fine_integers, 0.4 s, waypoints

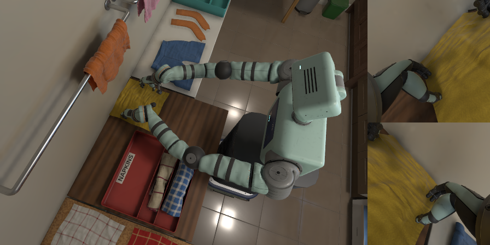R 723 -115 20, 2 -1 -100, 100 -5 2, 49, tips 12 9 105, 19 70 105, 3 70 105. L 734 85 18, 3 0 -100, -100 5 -3, 48, tips 13 -9 104, 18 -69 105, 4 -70 105. Base. Camera 424 425 1024, 4 -38 -92, -95 -31 8
72317,-11543,1969,22637,21522,178,4902,1170,861,10540,1863,7022,10455,268,7023,10468,73359,8465,1817,-21492,22660,-321,4834,1253,-866,10419,1789,-6942,10503,358,-6978,10505,0,0,0

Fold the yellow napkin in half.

72722,-11712,2068,22626,21520,175,4904,1218,856,10487,1810,7019,10506,368,7023,10568,73906,8601,1886,-21422,22783,-156,4869,1291,-877,10475,1782,-6952,10498,366,-6968,10510,-6,-2,0
